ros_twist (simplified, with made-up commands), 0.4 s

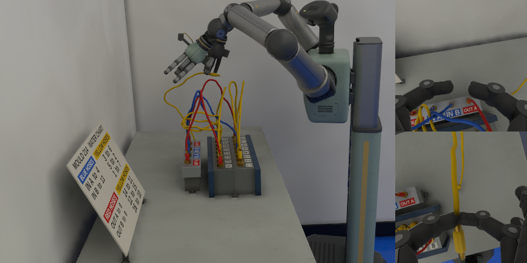R 550 71 350, 39 2 -92, 6 -100 1, 0, tips 0 -13 129, 23 76 146, 0 3 132, -23 76 146. L 594 334 401, 70 2 -71, 1 -100 -2, 17, tips 0 18 129, 23 -102 129, 0 -17 131, -23 -102 130. Base. Camera 8 2042 726, 28 -91 -30, -96 -28 -5

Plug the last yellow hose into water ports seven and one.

right_twist: {linear: {x: 0.071, y: -0.018, z: -0.202}, angular: {x: -0.01, y: 0.25, z: 0.01}}
right_gripper: {position: 0.000}
right_thumb: {thumb_x: 0.000, thumb_y: 0.005, thumb_z: -0.005}
right_index: {index_x: 0.000, index_y: 0.000, index_z: 0.000}
right_middle: {middle_x: 0.000, middle_y: -0.006, middle_z: -0.008}
right_ring: {ring_x: 0.000, ring_y: 0.000, ring_z: 0.000}
left_twist: {linear: {x: 0.000, y: 0.000, z: 0.000}, angular: {x: 0.00, y: 0.00, z: 0.00}}
left_gripper: {position: 0.017}
left_thumb: {thumb_x: 0.000, thumb_y: 0.000, thumb_z: 0.000}
left_index: {index_x: 0.000, index_y: 0.000, index_z: 0.000}
left_middle: {middle_x: 0.000, middle_y: 0.000, middle_z: 0.000}
left_ring: {ring_x: 0.000, ring_y: 0.000, ring_z: 0.000}
cmd_vel: {linear: {x: 0.000, y: 0.000}, angular: {z: 0.000}}
